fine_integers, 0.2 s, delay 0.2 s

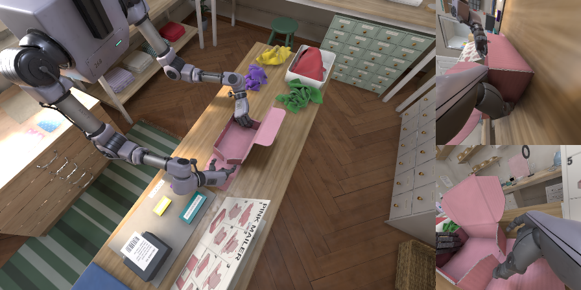R 567 -120 859, 4 85 -53, 100 -5 -1, 56, tips 15 -2 125, 25 94 126, 5 44 74, -11 40 66, -27 37 59. L 599 160 819, 63 -10 -77, 8 99 -6, 4, tips 13 -39 123, 21 -57 124, 5 -58 125, -12 -60 122, -31 -62 109. Base. Camera 680 -464 1669, -19 46 -87, 94 35 -2
56726,-11967,85928,-16589,-15699,-9109,5621,1488,-210,12466,2483,9428,12556,500,4393,7374,-1133,4042,6607,-2698,3726,5904,59921,15955,81938,798,24457,-1051,395,1322,-3872,12280,2135,-5700,12379,500,-5835,12510,-1188,-5954,12184,-3122,-6206,10915,0,0,0

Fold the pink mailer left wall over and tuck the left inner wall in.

57079,-6872,84819,-17173,-16273,-8504,5606,1501,-201,12470,2505,9432,12553,500,4394,7385,-1135,4042,6618,-2719,3718,5908,59794,16032,81712,778,24408,-1072,0,1842,-6388,11156,2034,-4764,12020,500,-5074,12173,-1187,-5446,11988,-3155,-6266,10912,0,-11,-3
